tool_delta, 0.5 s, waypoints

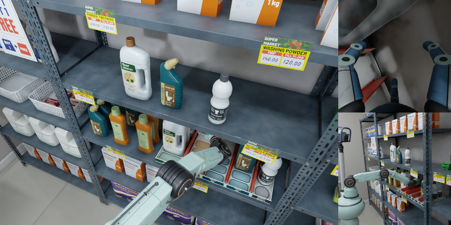R 219 940 915, -4 17 98, 86 -50 12, 134, tips 0 -75 147, 65 37 146, -65 37 147. Base. Camera 1071, 0 69 72, 100 0 0

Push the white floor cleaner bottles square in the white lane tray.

R501498501500500500501t500499500i500500501m500500500 B500500500
